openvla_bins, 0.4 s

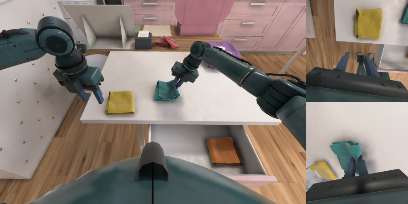R 106 -75 662, -37 60 71, 93 28 24, 11. L -202 -12 447, 0 60 80, 99 14 -10, 46. Base. Head 0 49. Camera 1289, 0 -66 -75

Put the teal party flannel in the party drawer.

121 110 100 127 146 112 15 128 128 128 128 128 128 106 128 128 128 128 128
